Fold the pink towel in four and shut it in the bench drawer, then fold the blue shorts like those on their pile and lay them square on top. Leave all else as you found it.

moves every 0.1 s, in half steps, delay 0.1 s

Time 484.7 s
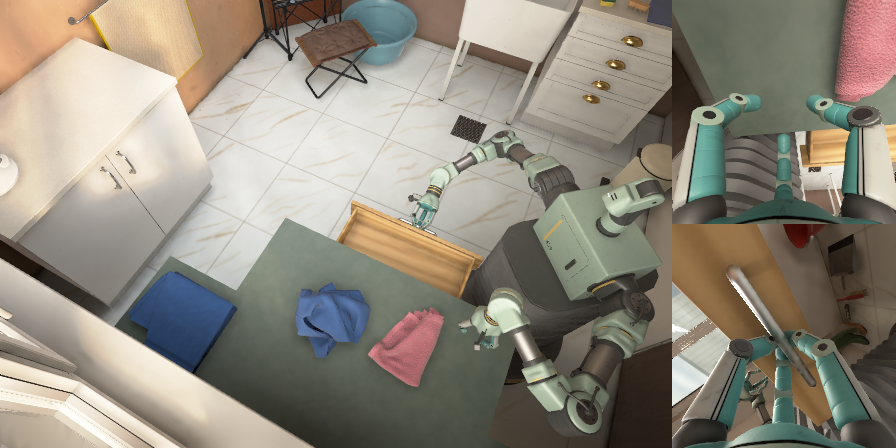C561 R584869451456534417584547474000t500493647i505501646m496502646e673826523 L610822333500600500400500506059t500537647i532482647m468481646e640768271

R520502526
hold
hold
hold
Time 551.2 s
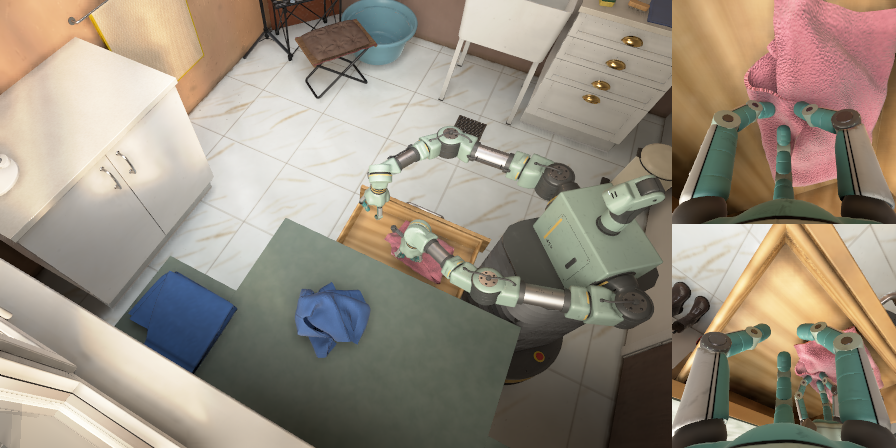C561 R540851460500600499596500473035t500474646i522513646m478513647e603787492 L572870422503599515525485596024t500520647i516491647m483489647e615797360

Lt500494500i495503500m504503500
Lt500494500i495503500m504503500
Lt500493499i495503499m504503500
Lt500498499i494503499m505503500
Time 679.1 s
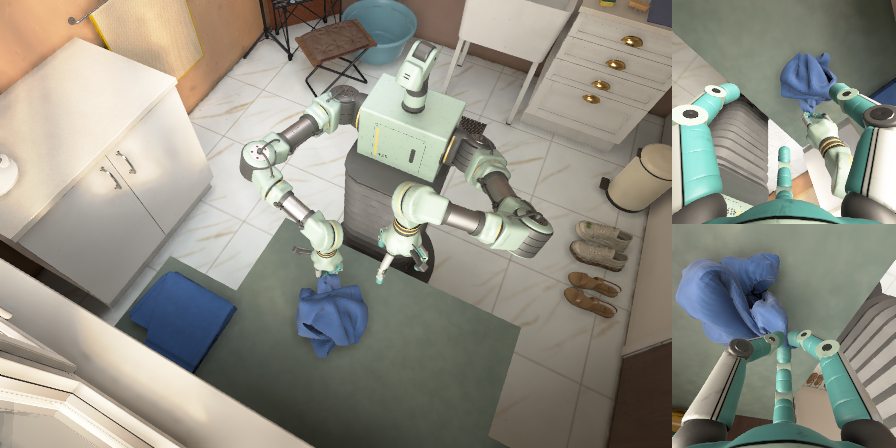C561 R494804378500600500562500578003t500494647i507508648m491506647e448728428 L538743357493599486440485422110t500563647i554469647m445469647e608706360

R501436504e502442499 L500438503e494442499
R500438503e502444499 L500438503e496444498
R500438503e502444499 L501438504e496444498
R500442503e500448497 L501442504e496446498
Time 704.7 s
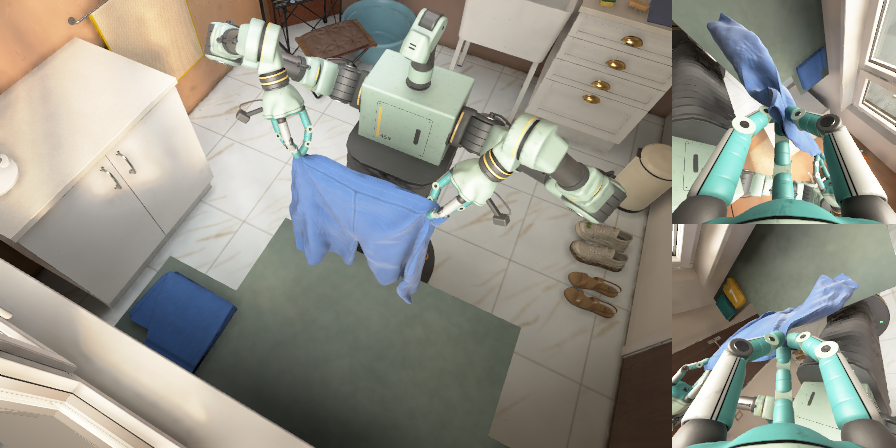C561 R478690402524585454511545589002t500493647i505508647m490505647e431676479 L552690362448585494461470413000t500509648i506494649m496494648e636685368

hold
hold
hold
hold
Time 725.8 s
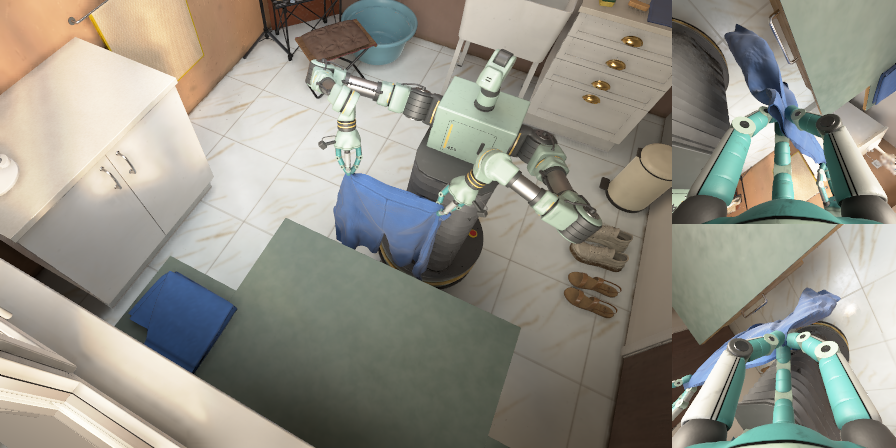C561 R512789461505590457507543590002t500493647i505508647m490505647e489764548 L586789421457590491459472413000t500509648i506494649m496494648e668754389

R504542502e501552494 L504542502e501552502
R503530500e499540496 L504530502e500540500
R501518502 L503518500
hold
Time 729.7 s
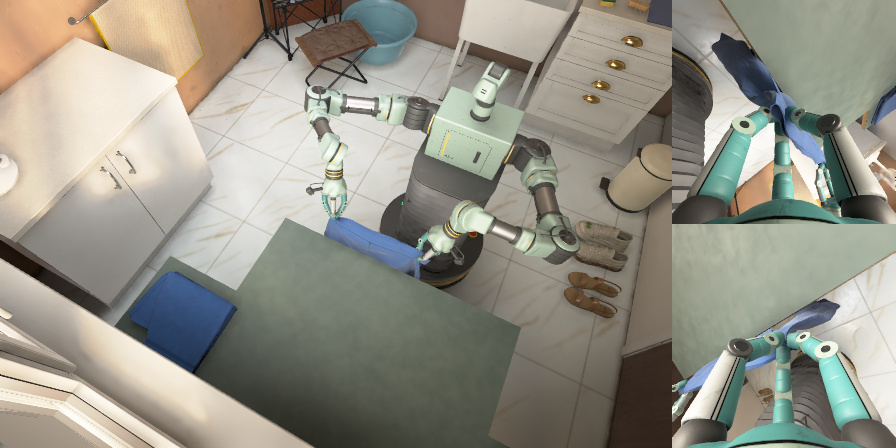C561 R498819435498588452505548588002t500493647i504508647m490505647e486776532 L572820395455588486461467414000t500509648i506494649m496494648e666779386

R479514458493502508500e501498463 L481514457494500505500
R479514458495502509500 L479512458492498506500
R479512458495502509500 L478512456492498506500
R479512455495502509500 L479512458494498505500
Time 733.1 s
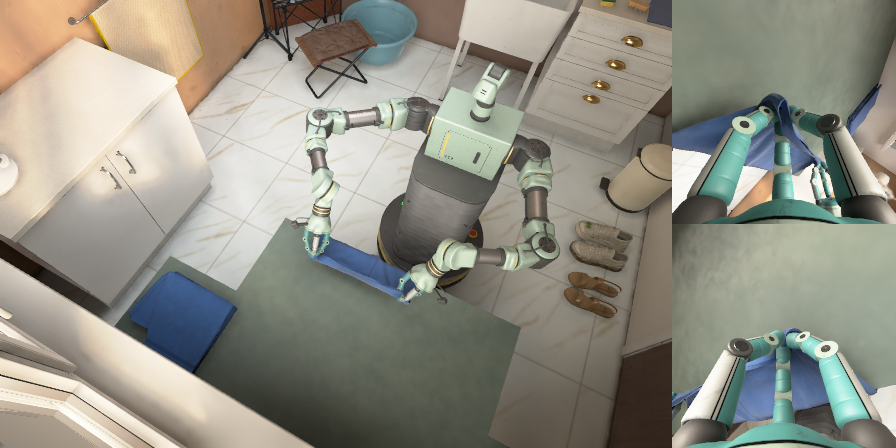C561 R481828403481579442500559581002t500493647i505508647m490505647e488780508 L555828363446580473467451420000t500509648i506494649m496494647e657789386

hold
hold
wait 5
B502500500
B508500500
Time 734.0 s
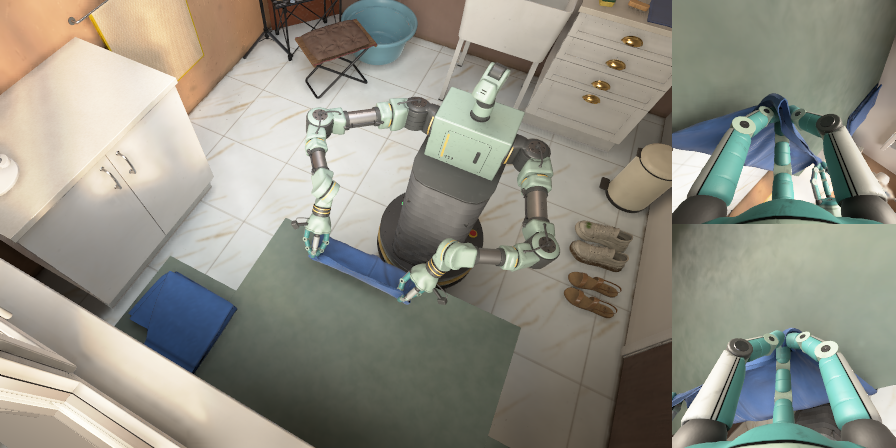C561 R481828403481579442500559581002t500493647i504508647m490505647e488780508 L555828363446580473467451420000t500509648i506494649m496494647e657789386

B517500500
B527500500
B536500499
B543500499
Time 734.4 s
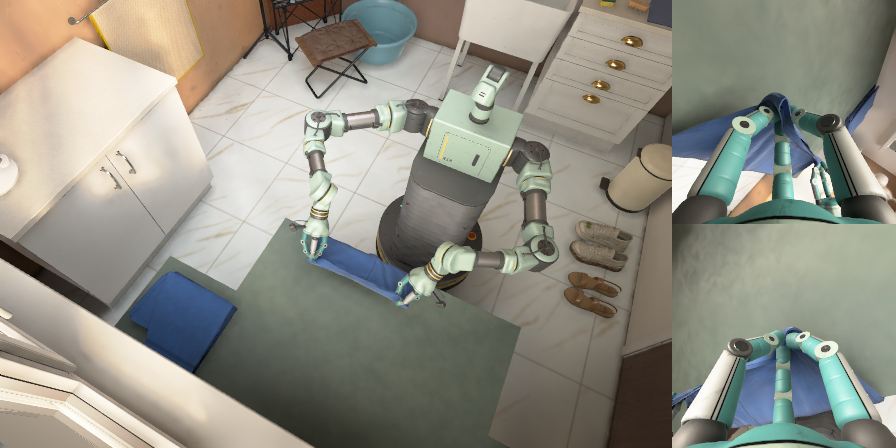C561 R479827399481579442500559581002t500493647i504508647m490505647e485780502 L553827359446580473467450420000t500509648i506494649m496494647e654789381

B548500499
B552500500
B554500500
B554500499
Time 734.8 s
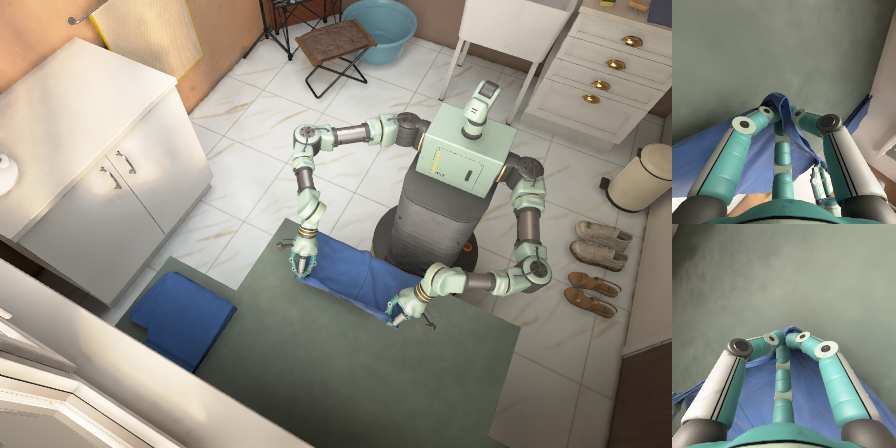C561 R469828381481580443500559581002t500493647i504508647m490505647e476780486 L543828341446580473467451420000t500509648i506494649m496494647e644789364

B552500499
B549500499
B545500500
B539500500
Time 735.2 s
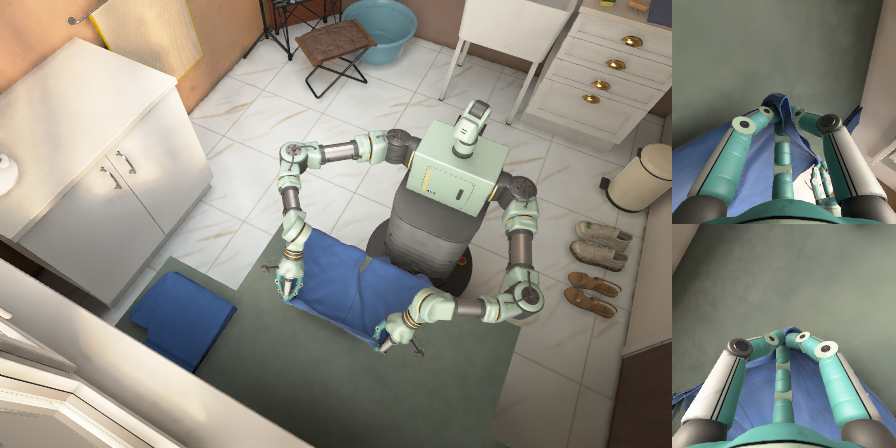C561 R459828363481580443500559581002t500493647i504508647m490505647e466780467 L532828322446580473467451420000t500509648i506494649m496495647e634789345

B531500500
B521500499
B512500499
hold
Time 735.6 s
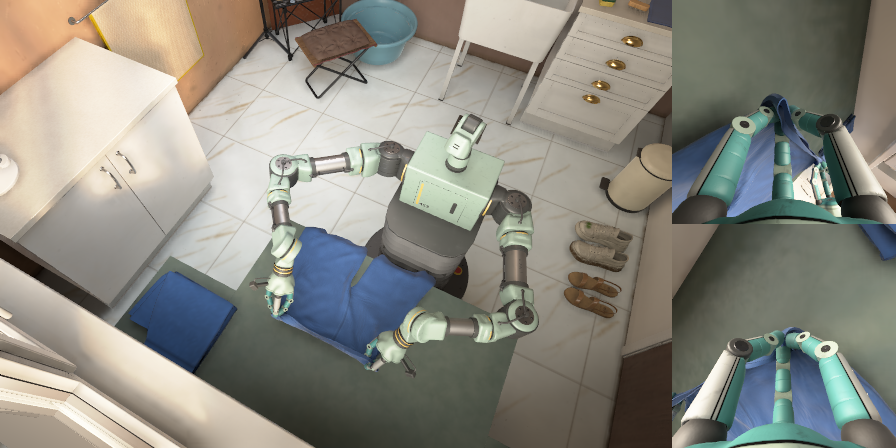C561 R452828351481580443501558581002t500493647i504508647m490505647e459780456 L526828310446580474467451420000t500509648i506494649m496494647e628788333

hold
hold
hold
hold
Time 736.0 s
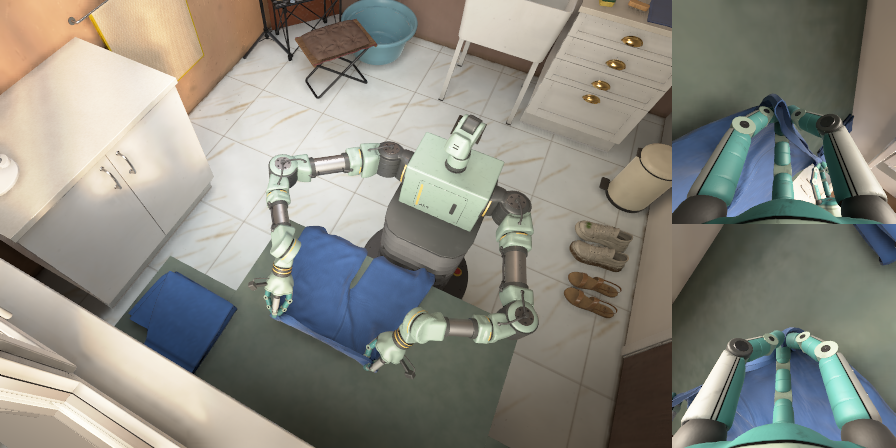C561 R452827351480579442500559581002t500493647i505508647m490505647e459780455 L526827310446580473467450420000t500509648i506494649m496495647e627788333

hold
hold
hold
hold
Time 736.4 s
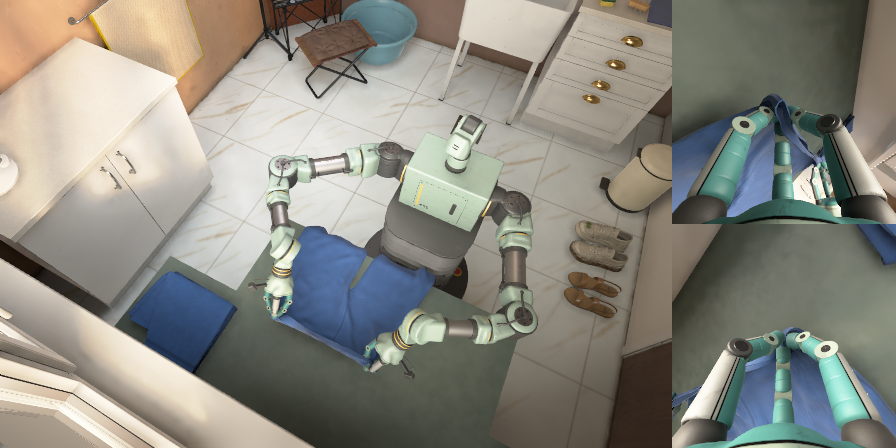C561 R452828350481579443501559581002t500493647i504508647m490505647e459780455 L525828310446580473467451420000t500509648i506494649m496495647e627789333

hold
R503496500
hold
hold
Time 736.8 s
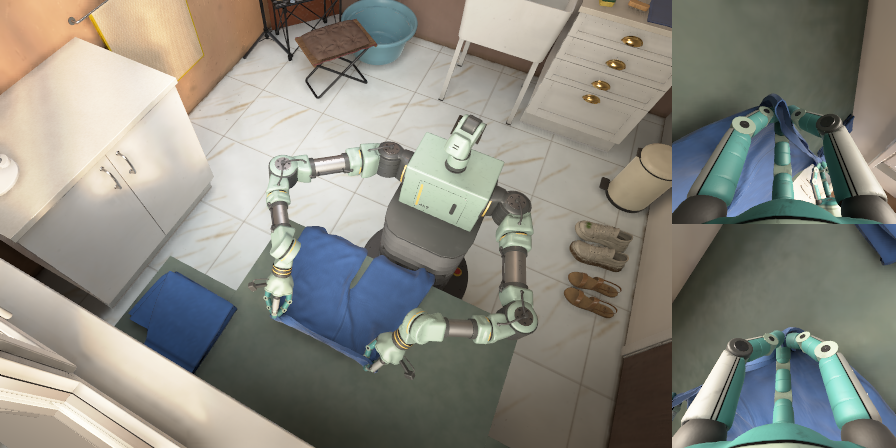C561 R452828350481579442501559581002t500493647i504508647m490505647e459780455 L525828310446580473467451420000t500509648i506494649m496495647e627789333

hold
hold
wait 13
R499498496 L499500496
R497502490 L497502490
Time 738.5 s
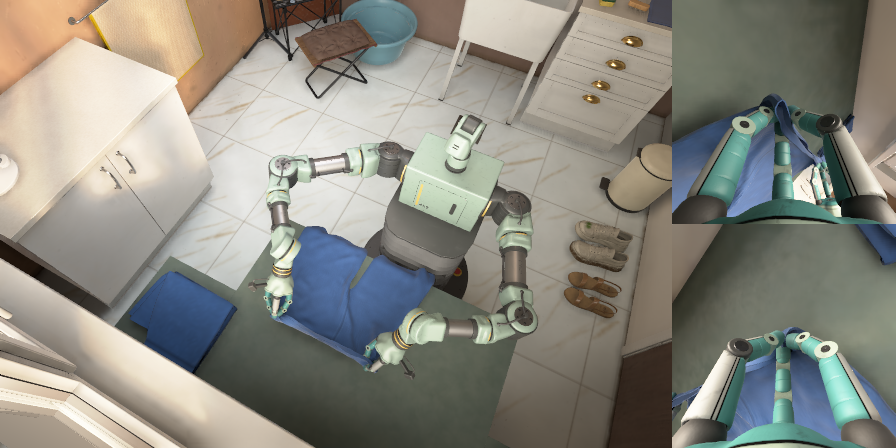C561 R452827350480579442501559581002t500493647i504507646m490505647e459780455 L525828310446580473467450420000t500509648i506494649m496495647e627789333

R493506482 L495508484
R492510478i468477467 L494510479
R490512475 L491512476
R490514475500498500500 L490514475
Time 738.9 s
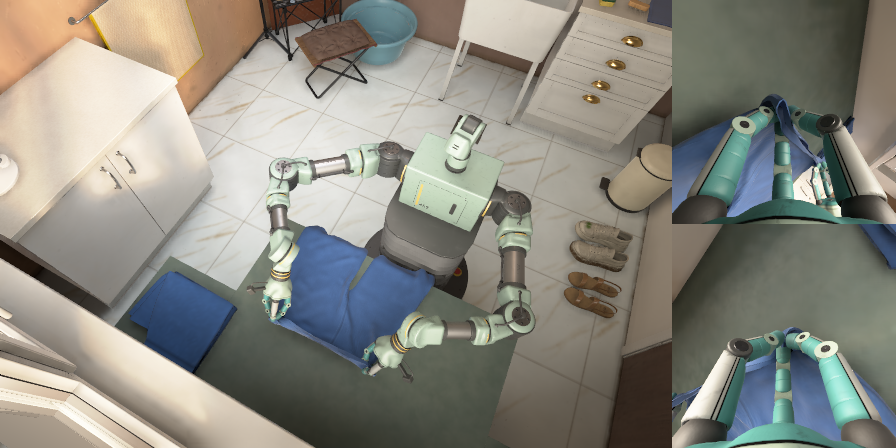C561 R450829347481580443501559581002t500493647i504507647m490505647e459781452 L524830307446580473467451420000t500509648i506494649m496495647e625790333

R489516473 L490516475498498501500
R490520475501498502500 L490520478
R490520475503500500500 L490522478
R490520478506500501500 L491524479
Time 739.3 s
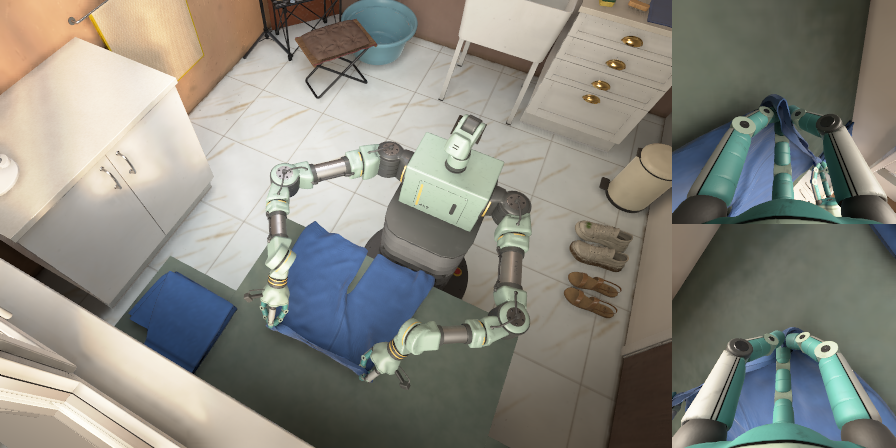C561 R448832343481580443500558581002t500493647i504507646m490505647e460782448 L522832303446580473467450420000t500509648i506494649m496495647e623791333

R490522478507500499500 L492524481
R491524479509500498500 L493524482
R493524482509500498500 L493524482
R495524484509500498500 L495524484
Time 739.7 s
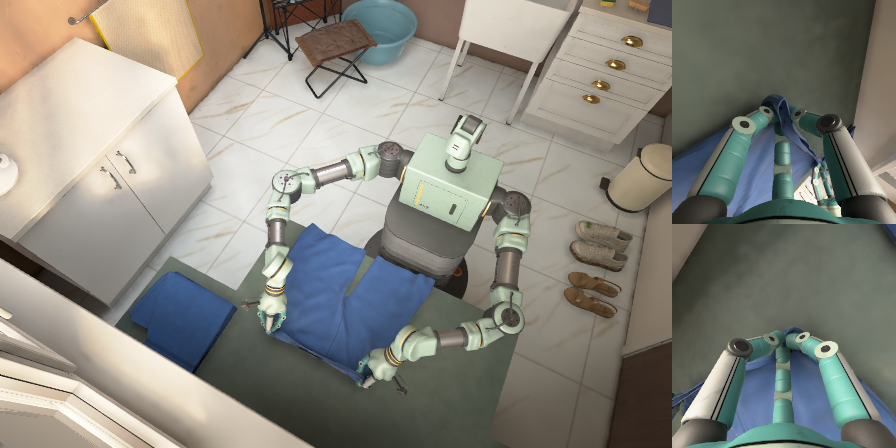C561 R446837340482582446500555584002t500493647i504508646m489505647e462784443 L520837300446580473467450420000t500509648i506494649m496495647e621794334

R496522488509500498500 L496524488
R497518490 L498520491
R498512494504500499500 L499512496
hold
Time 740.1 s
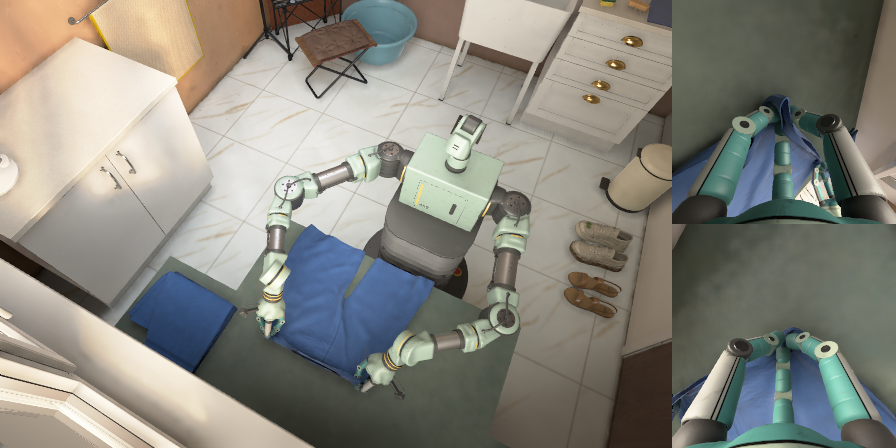C561 R446841338483585450501551586002t500493647i504508646m489505647e464785438 L519841298446580473467450420000t500509648i506494649m496495647e619797335

hold
L503498500
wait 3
R500494500i469477468
R499494498t500523484i475480476m531483475
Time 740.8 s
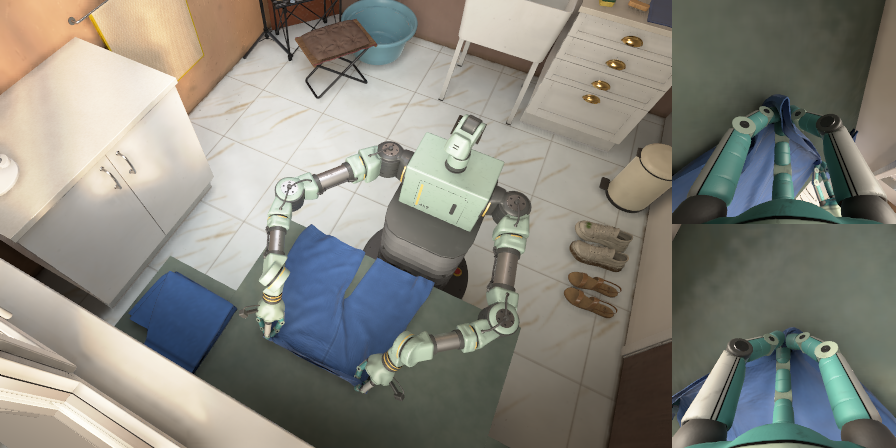C561 R445841337483585450501550586002t500493647i504508646m489505647e464785437 L519841298446579473467450420000t500509648i506494649m496495647e618797335

R497492497t500505495i494491492m513494491
R495490494t500497499i504497499m503500498
R494486492t500487500i514503500m493506499
R494484492t500493501i509501501m498505500
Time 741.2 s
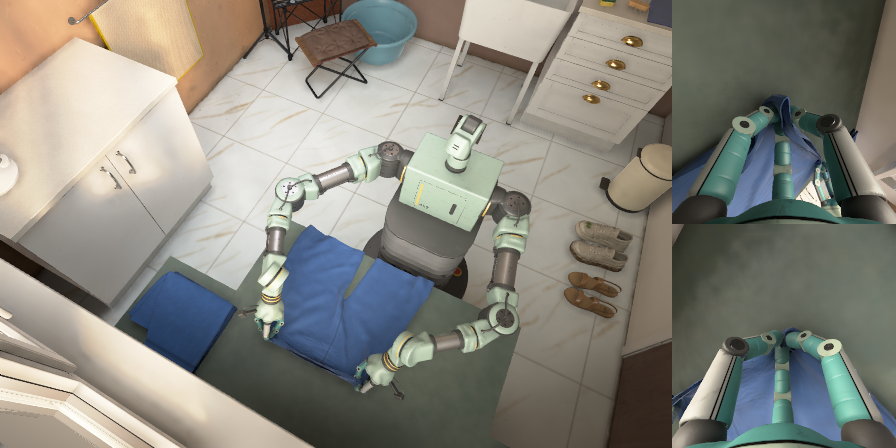C561 R444840336483585450501550586008t500488646i509507646m489505646e465785436 L519841298446580473467450420000t500509648i506494649m496495647e618797335

R494484492t500487500i515505500m490509500
R497482493t500489500i511506500m489508500
R494476492t500491500i508505500m491505500
R494470492t500498500i502502500m497501500
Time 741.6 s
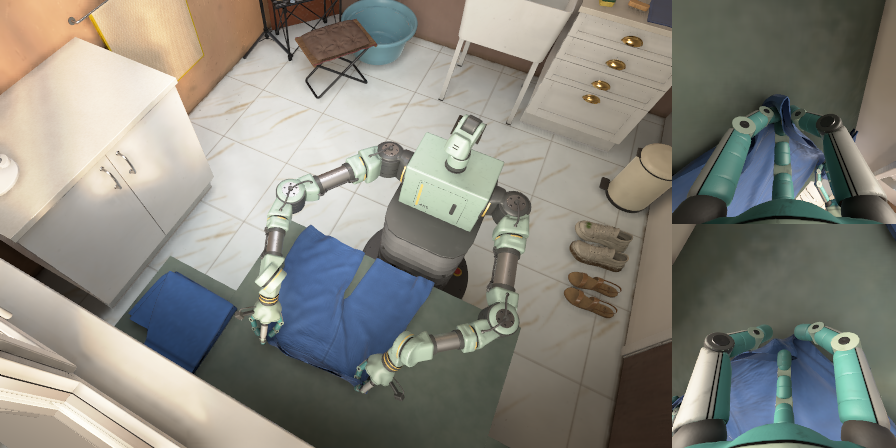C561 R443838335483585450501550586034t500475647i522512646m479513646e466784434 L519841298446580473467450420000t500509648i506494649m496495647e618797335

R493464495t500499500i501501500m498500500
R494458499t500499500i501501500m499501500
R497452505
R495446509t500498500i502501500m498501500
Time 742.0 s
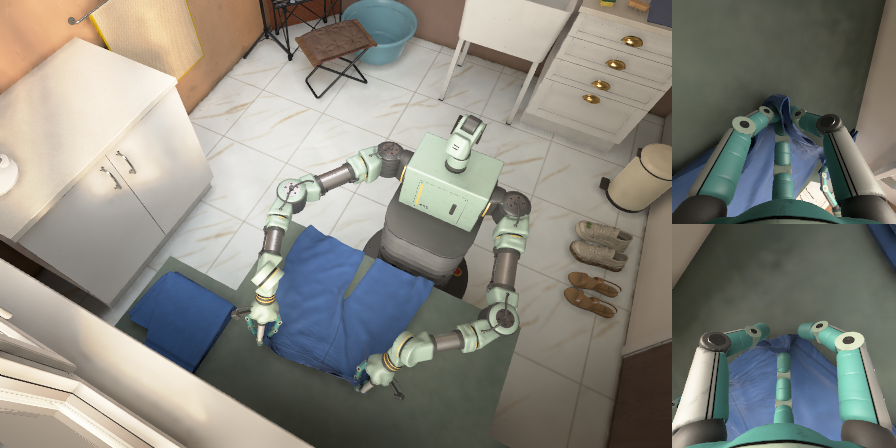C561 R441833334483585450501550586039t500473647i524513646m476514646e466782433 L519841298446580473467450420000t500509648i506494649m496495647e618797335

R494442512
R494438512502500499500t500497500i503502500m497501500
R498436517507500497500
R501434520512500496500t500496500i503502500m497502500
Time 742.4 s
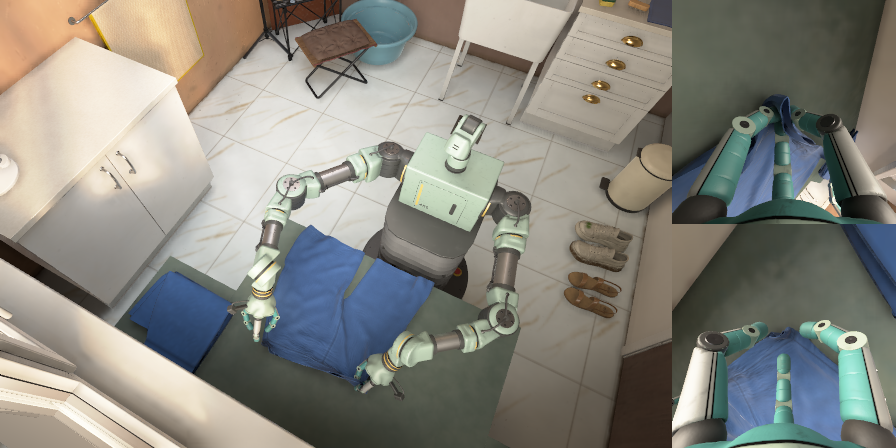C561 R440824336484585451501550587044t500470647i526515646m474515646e466778434 L519841298446579473467450420000t500509648i506494649m496495647e618797335

R507434528515500496500
R509436534515500496500t500496500i503502500m497502500
R513438541515500496500
R517444546515500496500t500497500i503502500m497502500
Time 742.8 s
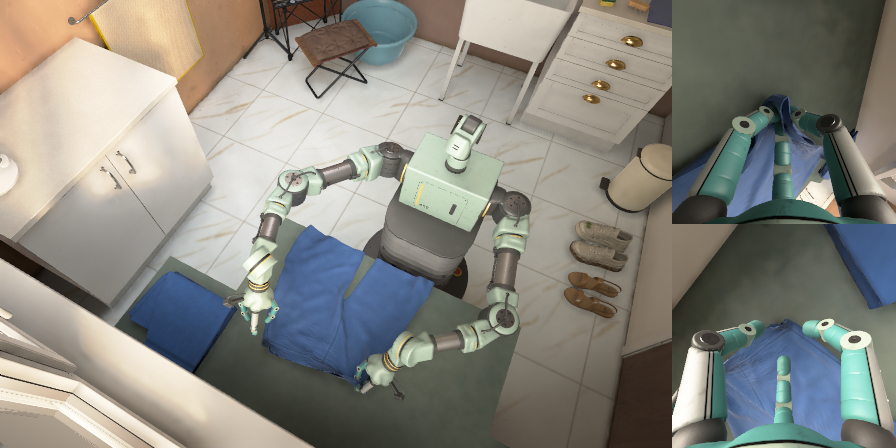C561 R441813341486590458503543590052t500465647i530517646m471517646e468769434 L519841298446580473467450420000t500509648i506494649m496495647e618797335

R518450547515500496500
R521454548513500497500t500498500i502501500m498502500
R518460545512500496500m498501500
R517466540510500497500t500499500
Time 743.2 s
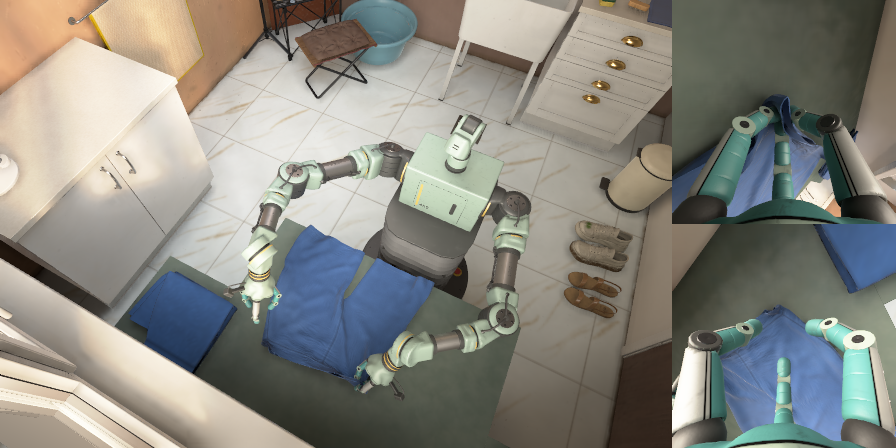C561 R443806348488593465503536593058t500463647i532518646m468519646e468763437 L519841298446579473467450420000t500509648i506494649m496495647e618797335

R513478528
R510488515
hold
hold
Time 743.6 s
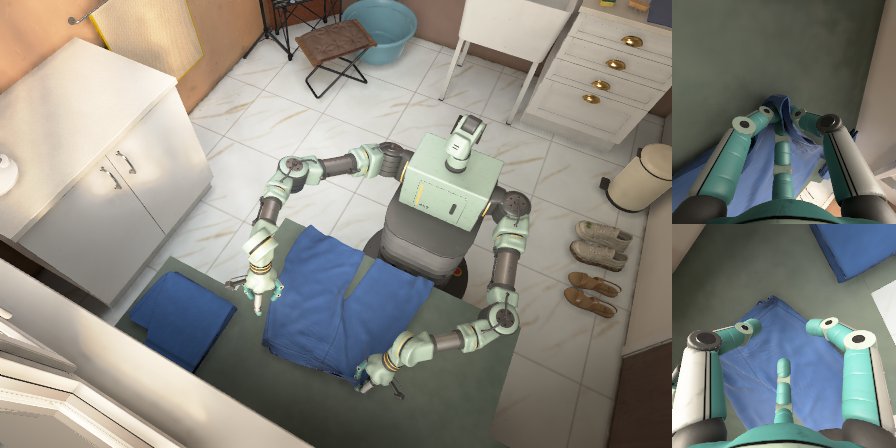C561 R444804352489594467504533594059t500463647i532518646m467519646e468761439 L519841298446579473467450420000t500509648i506494649m496495647e618797335

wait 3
R507494499
R509494498
hold
hold
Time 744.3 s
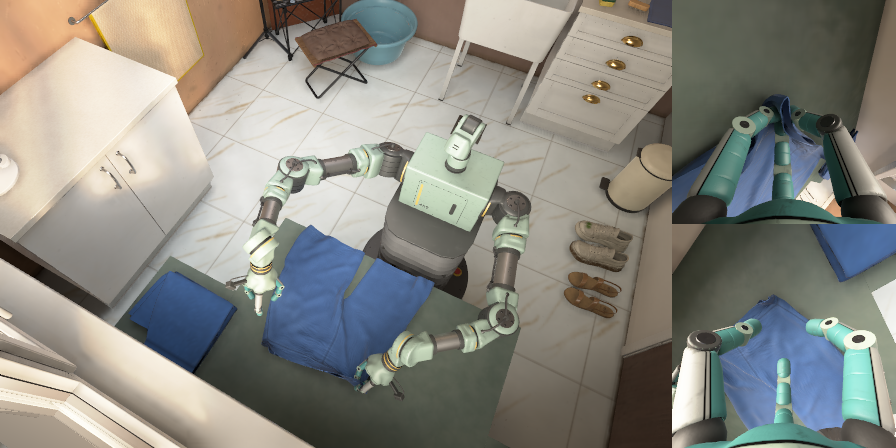C561 R445804352489594468504533594059t500463647i532518646m467519646e468761439 L519841298446580473467450420000t500509648i506494649m496495647e618797335

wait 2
L502496499t500470479i464523466m532522468
L502494496t500480487i476516480m521515482
L501492494t500500497i500503495m498502496
L502490493t500500499i502501498m496501499
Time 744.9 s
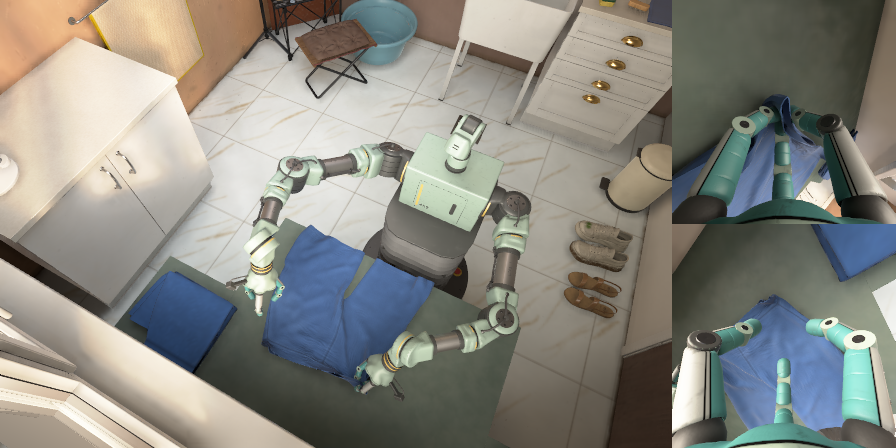C561 R445804351489594468504533594059t500463647i532518646m467519646e468761438 L519841297446580473467450420002t500510647i506494648m496495647e618797335

L504490492t500508499i510497499m487496500
L504488492t500504500i507498500m491498501
L505486491t500512499i515494500m484494500
L505484491t500503500i510497500m496498500
